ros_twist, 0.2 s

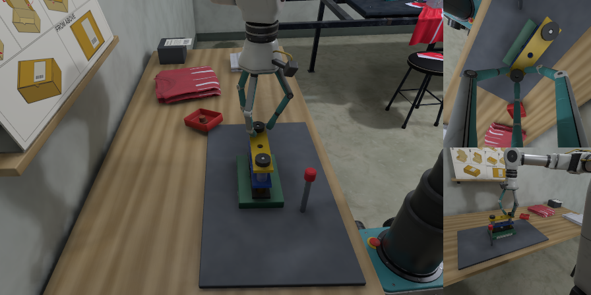R 513 -71 142, 0 0 -100, 100 0 0, 39, tips 0 -26 199, 22 13 199, -22 13 199. Camera 625 473 542, -4 -77 -64, -100 8 -4

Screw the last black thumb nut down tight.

twist: {linear: {x: 0.000, y: 0.001, z: 0.000}, angular: {x: 0.01, y: 0.00, z: 2.20}}
gripper: {position: 0.022}
thumb: {thumb_x: 0.000, thumb_y: 0.050, thumb_z: 0.000}
index: {index_x: -0.046, index_y: -0.025, index_z: 0.000}
middle: {middle_x: 0.044, middle_y: -0.026, middle_z: 0.000}
